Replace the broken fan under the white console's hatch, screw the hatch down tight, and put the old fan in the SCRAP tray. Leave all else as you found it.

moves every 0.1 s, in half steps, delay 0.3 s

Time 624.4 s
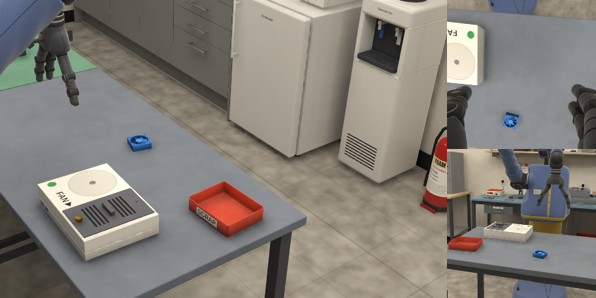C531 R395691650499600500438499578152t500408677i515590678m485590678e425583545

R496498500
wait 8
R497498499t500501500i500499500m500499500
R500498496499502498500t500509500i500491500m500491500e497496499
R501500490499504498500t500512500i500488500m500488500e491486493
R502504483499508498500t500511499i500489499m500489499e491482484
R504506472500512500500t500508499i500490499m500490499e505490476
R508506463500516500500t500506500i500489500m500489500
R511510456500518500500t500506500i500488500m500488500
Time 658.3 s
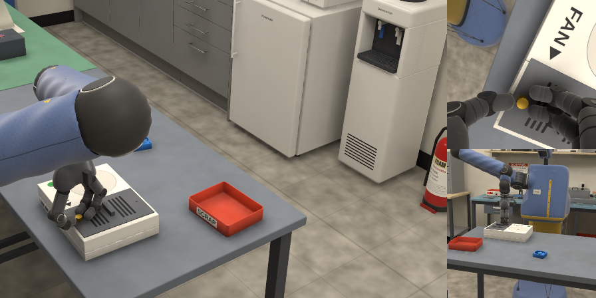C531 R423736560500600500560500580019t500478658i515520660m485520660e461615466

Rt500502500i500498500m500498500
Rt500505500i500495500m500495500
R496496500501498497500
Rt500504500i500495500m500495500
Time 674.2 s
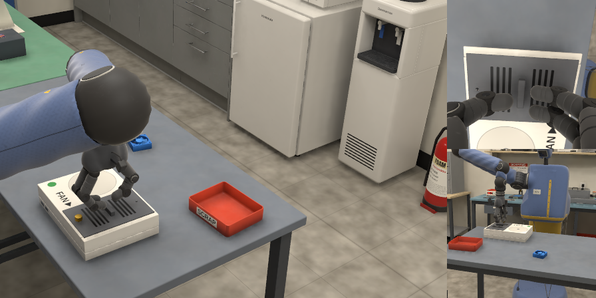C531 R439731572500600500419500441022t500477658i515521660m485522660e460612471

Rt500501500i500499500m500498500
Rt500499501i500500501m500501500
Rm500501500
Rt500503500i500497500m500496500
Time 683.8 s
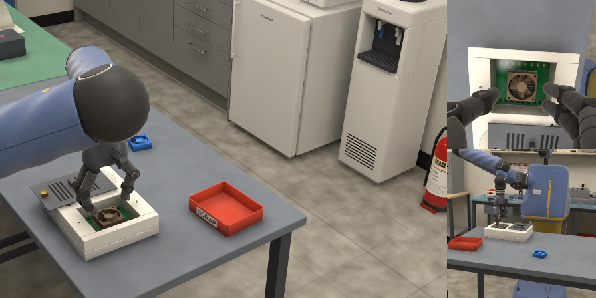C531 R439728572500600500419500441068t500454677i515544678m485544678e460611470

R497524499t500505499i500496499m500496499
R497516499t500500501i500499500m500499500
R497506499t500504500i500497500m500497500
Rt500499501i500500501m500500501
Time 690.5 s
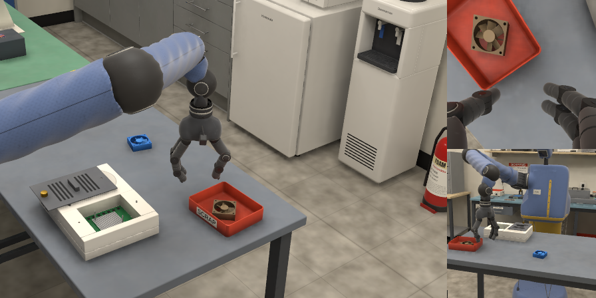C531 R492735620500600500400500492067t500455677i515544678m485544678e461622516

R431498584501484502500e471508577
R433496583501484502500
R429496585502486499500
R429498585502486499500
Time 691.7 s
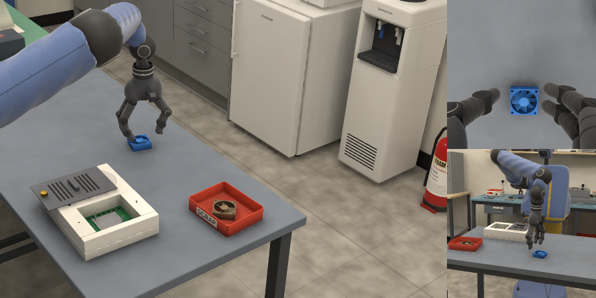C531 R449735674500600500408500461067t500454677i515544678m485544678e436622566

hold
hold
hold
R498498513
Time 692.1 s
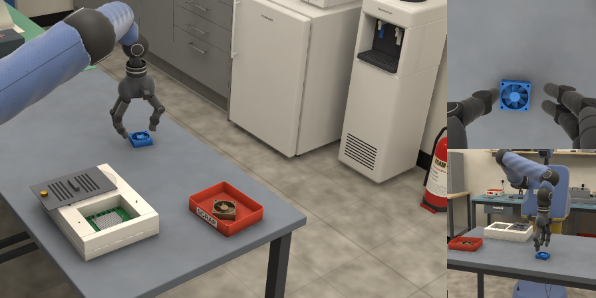C531 R445737680500600500409500458067t500454677i515544678m485544678e431625573

R501498530501502502500
R501498548500504500500
R503498556502504499500
R500498547
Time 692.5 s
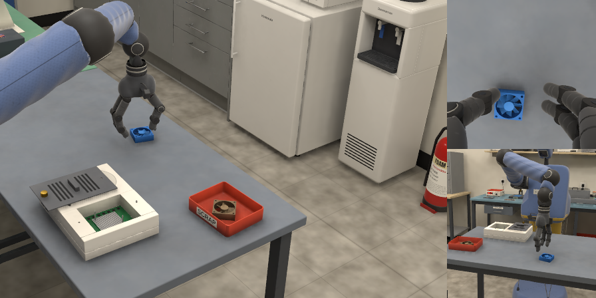C531 R445737682500600500409500458067t500454677i515544678m485544678e430625574

R500496528502502499500
R498496513
hold
hold
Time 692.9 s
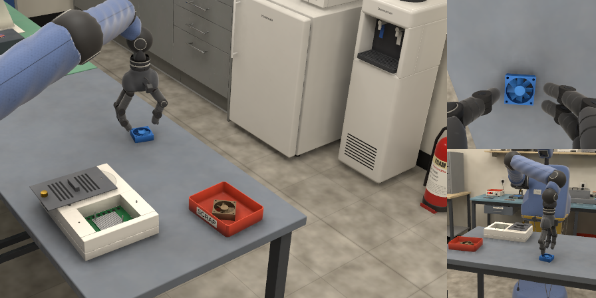C531 R446737692499600500408499460067t500454677i515544678m485544678e423629583

hold
hold
R497510499t500503500i500497500m500497500
R497522499497500499500m500498500
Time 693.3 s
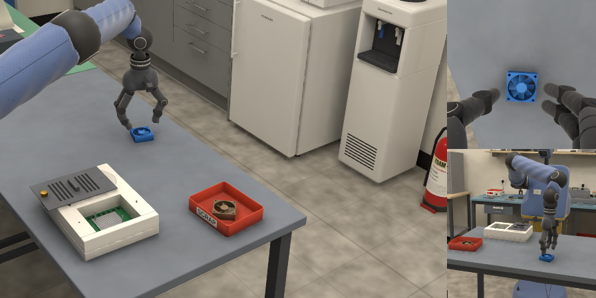C531 R446737693499600501408500461067t500454677i515544678m485544678e421630585

R497530499m500497500
R498532501t500504500i500497500m500497500
R499524498t500501500i500499500m500499500
R497514499
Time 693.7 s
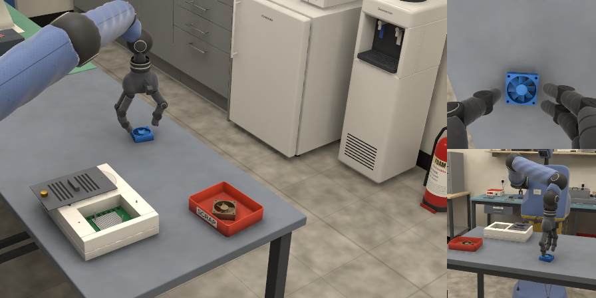C531 R446740693500600500408500461063t500457677i515542678m485542678e421632586

hold
hold
R496498498
hold
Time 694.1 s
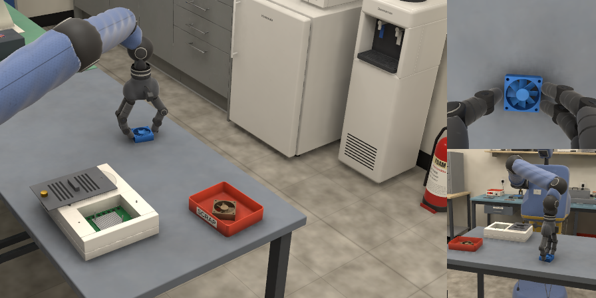C531 R446745693500600500408500461060t500458677i515541678m485541678e421635587

R497498499t500505500i500496500m500496500
Ri500495500m500495500
Rt500505500i500495500m500495500
Rt500501500i500499500m500495500
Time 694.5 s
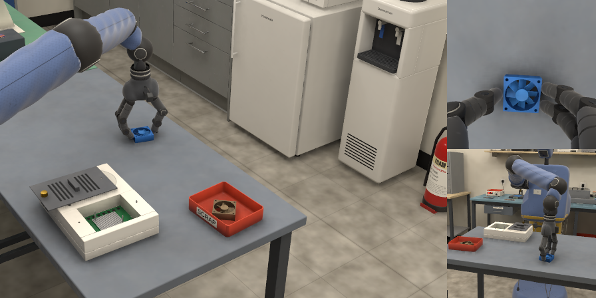C531 R446745693500600500408500461060t500458677i515541678m485541678e422635586

Rt500504499i500498499m500498499
Rt500508498i500495499m500496499
Rt500512497i500492498m500494498
Rm500493499
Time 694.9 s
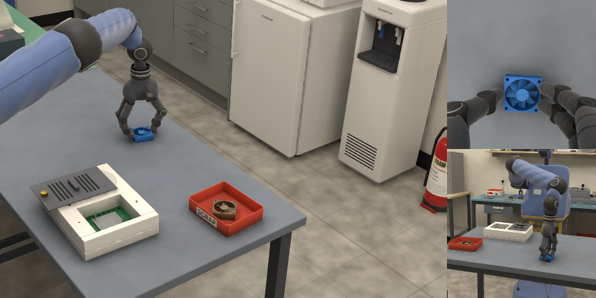C531 R446745693500600500408500461053t500461677i515538678m485537678e421635587

R497494499i500491499m500492499
R497484499
R497468499
R497440499
R498418497
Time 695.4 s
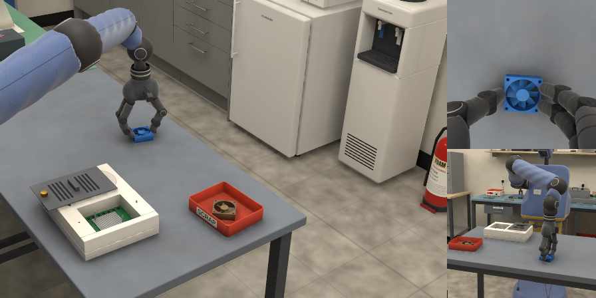C531 R446745693500600500408500461051t500463676i515537678m485537678e421635587

R495416484
R494430466
R495450440500498500500e534448443
R496466414500496500500e546434420
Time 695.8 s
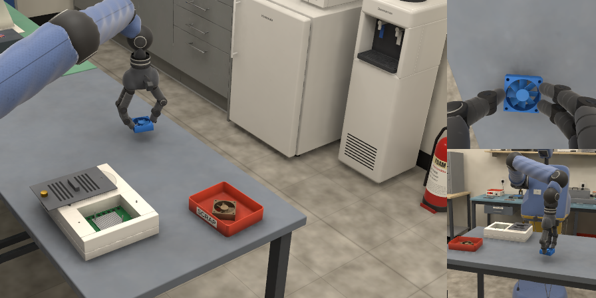C531 R446734693500600500408500461051t500463676i515537678m485537678e420629586

R493484397498494501500e552444407
R491494389499494503500e559462403
R491498389499494503500
R493498388498494501500
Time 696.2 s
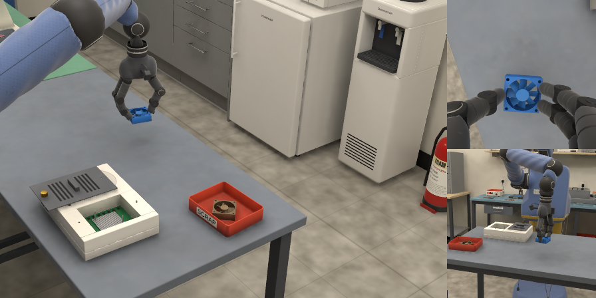C531 R445723681501600500409501459051t500463676i515537678m485537678e427615572

R491498389498494501500
R491498389498494501500
R490498388498494501500
R490498388498494501500e535490405
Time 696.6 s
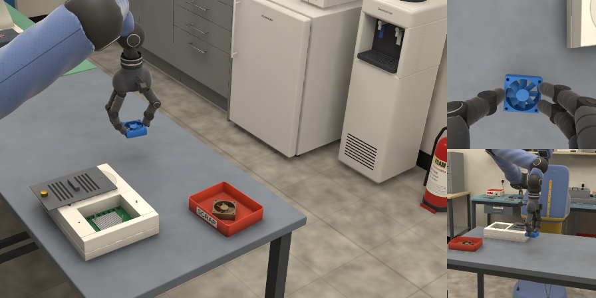C531 R444722657501600501411501455051t500463676i515537678m485537678e440607550

R491498389498494504500e531490406
R492498391498494504500e526494406
R491498389498494501500e524496402
R491498389498494501500e522500404
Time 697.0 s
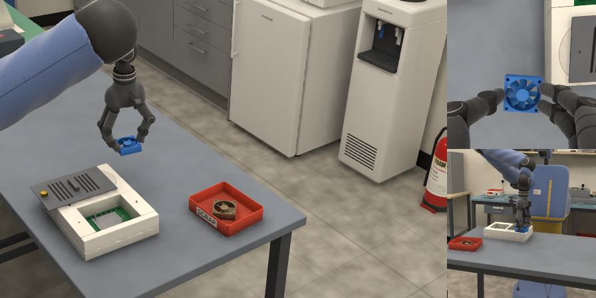C531 R443722633501600501413501451051t500463676i515537678m485537678e449604527

R492498391498494501500e518500404
R491498389498494501500
R489498390498494501500
R492498391498494501500
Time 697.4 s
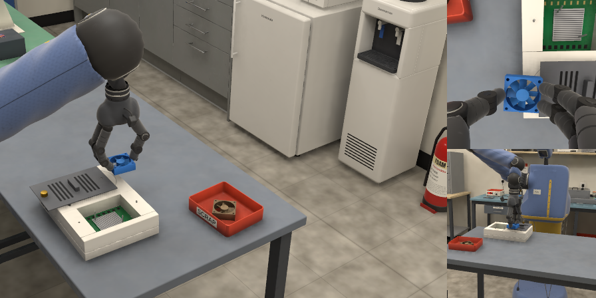C531 R441722609500600501415501447051t500463676i515537678m485537678e454602505

R492504400498494501500e504510407
R492508412
R494516443497498499500
R497520474496498500500
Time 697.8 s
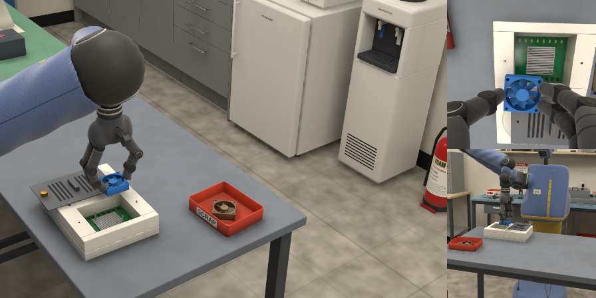C531 R440722585500600501417501444051t500463676i515537678m485537678e456603482

R496514493
hold
R497498499500500500500
hold
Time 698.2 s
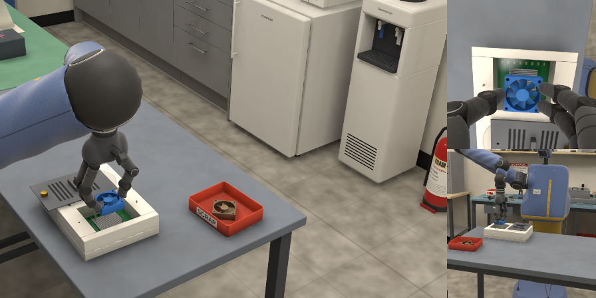C531 R439726572500600500419500442051t500463676i515537678m485537678e457605471

R497498499
R497506502500498500500
R497516502
R497518502
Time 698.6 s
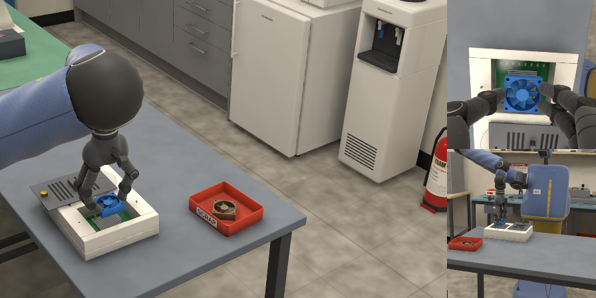C531 R439727572500600500419500441051t500463676i515537678m485537678e457606470

R497514502
R497514502
R497514499
R497514499
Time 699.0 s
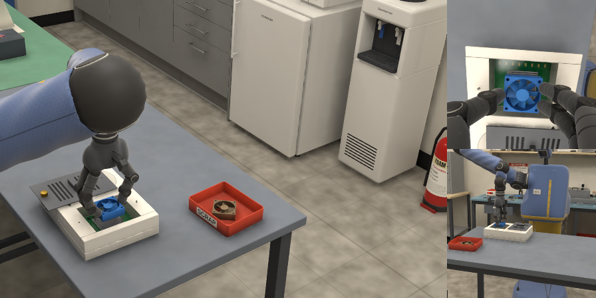C531 R439730572499600500419499441051t500463676i515537678m485537678e458607472

R497514499
R497514502e503506501
R497512502
R496510500
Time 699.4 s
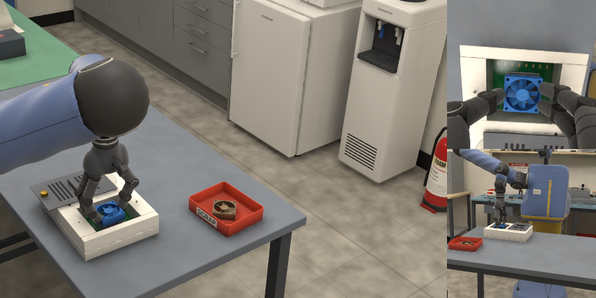C531 R439734572499600500419499441051t500463676i515537678m485537678e459610472

R497510499
R497506499
hold
hold
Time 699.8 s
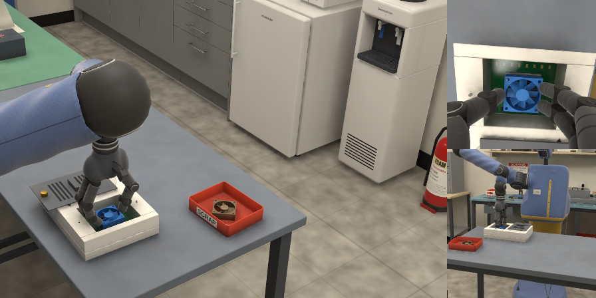C531 R439737572499600500419499441051t500463676i515537678m485536678e460610474

R497500499t500505499i500496499m500496499
R497496499t500500501i500499500m500499500
R498494501t500499500i500501500m500502500
R498490501t500498500i500503500m500503500
R497482499i500502500m500502500
R496472500
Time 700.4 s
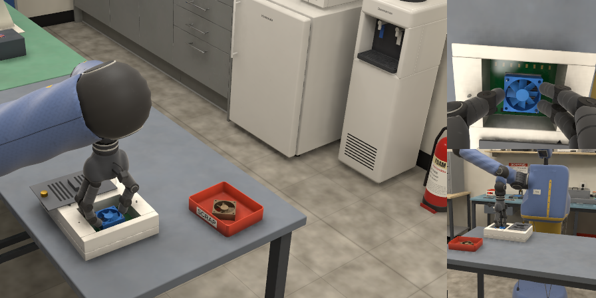C531 R439737572499600500419499441053t500462677i515537678m485537678e460611474

R496456500t500499500
R497444502
R498448501e487476486
R498462501
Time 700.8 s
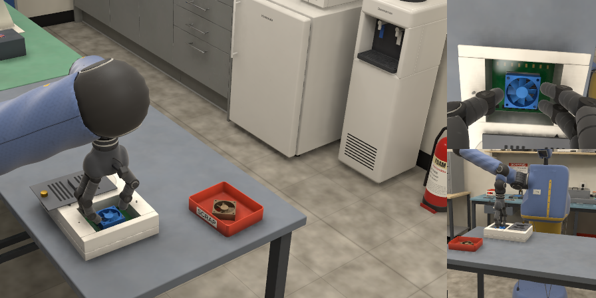C531 R439733572499600500419500441056t500460677i515539678m485539678e459609472

hold
R497494502
hold
R497496499
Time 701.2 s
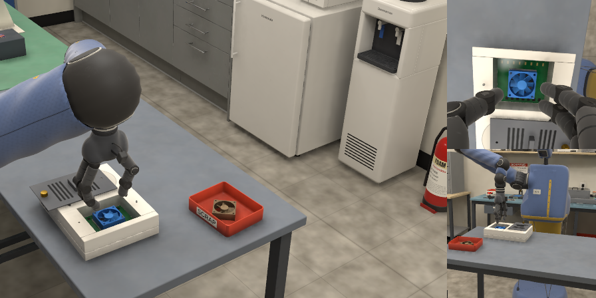C531 R439724572500600500419500441057t500460677i515539678m485539678e456604470

hold
hold
Rt500497501i500502501m500503501
Rt500485504i500515503m500515503
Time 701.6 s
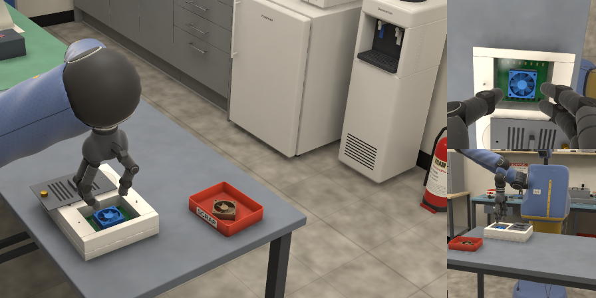C531 R439724572499600500419499441057t500460677i515539678m485539678e456604470

Rt500471504i500530503m500533503
Rt500460500i500543499m500538500
Rt500463496m500535496
Rt500478496i500521496m500522496
Rt500490498i500510498
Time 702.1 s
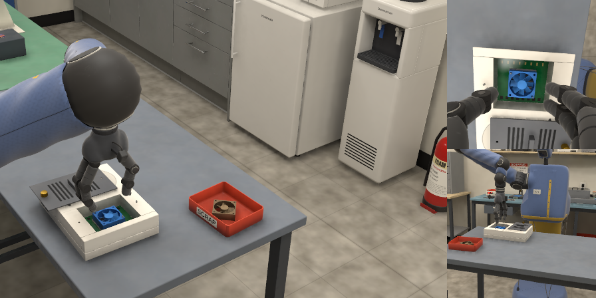C531 R439724572499600500419499441087t500445681i515554682m485555682e456604470

Rt500496499
Rt500498499
Rt500508499i500491500m500491500
R495498503t500512500i500488500m500487501
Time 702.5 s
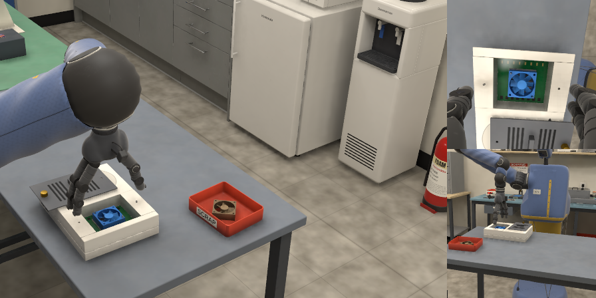C531 R439724572499600500419499441152t500409677i515589679m485590678e456604470

R493498504t500511500i500490500m500488500
R493498504t500509499i500490499m500489499
R491496505t500507499i500490499m500490499
R489496509t500506500i500490500m500489500
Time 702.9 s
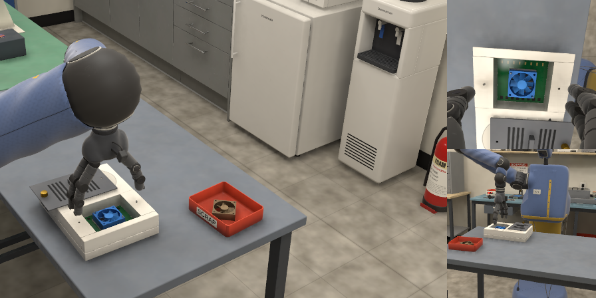C531 R439724572499600500419499441149t500413677i515585679m485585678e456604470

R487498510500502500500t500506500i500489500m500488500
R485498511t500507500i500488500m500487500
R484496512502504499500t500508500i500489500m500488500
R482496513t500508500i500489500m500488500
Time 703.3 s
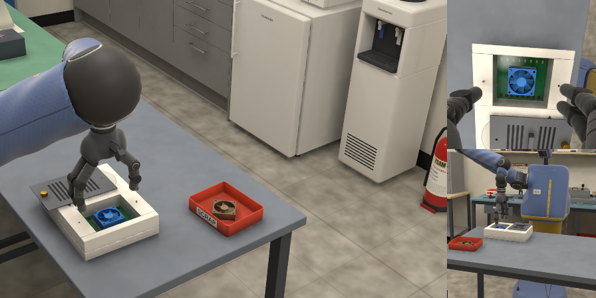C531 R438724573500600500419500441121t500426677i515570678m485569678e456604472

R481498516500502500500t500509500i500488500m500488497
R480498517500504500500t500509500i500488497m500488492
R478498518t500509500i500488491m500487486e498496520
R478498518500504500500t500509500i500487484m500489485
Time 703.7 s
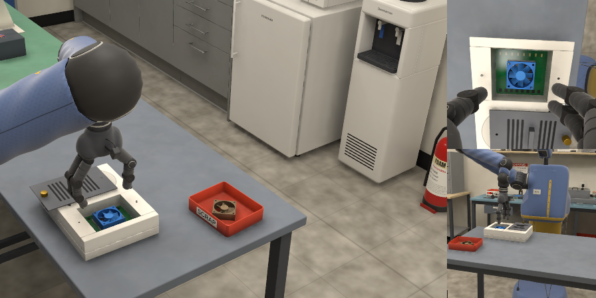C531 R435724576500600501418500443097t500435677i515556678m485553678e456603474

R478498518t500509499i500490486m500496493
R478498518500504500500t500512492i500497493m500498496
R477496520t500512487i500498497
R477496520500504500500t500512484
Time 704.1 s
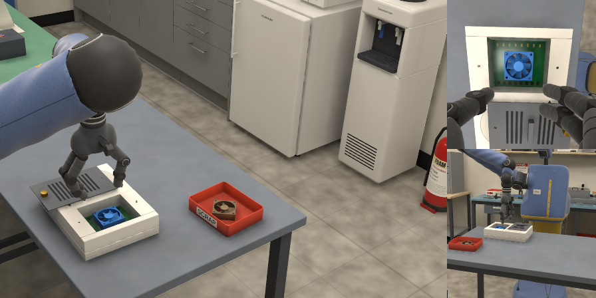C531 R431724579500600500417500445069t500446677i515539669m485536664e456602480

R478498518500504500500t500507497i500497498m500498499
R478498518500504500500t500498502i500500499m500500499
R478496518t500500499
R478496518500504500500t500500498i500499500m500499500e498496520
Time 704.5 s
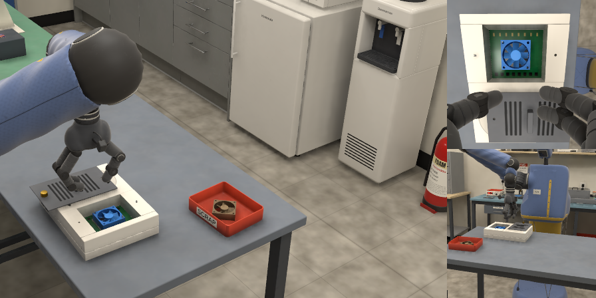C531 R427724583500600500415500447049t500462664i515534661m485534660e456602485

R478498518t500503498i500497499m500497499e498496520
R478498518500504500500t500502496i500501500m500500501
R478498518i500501500
R478498518500504500500
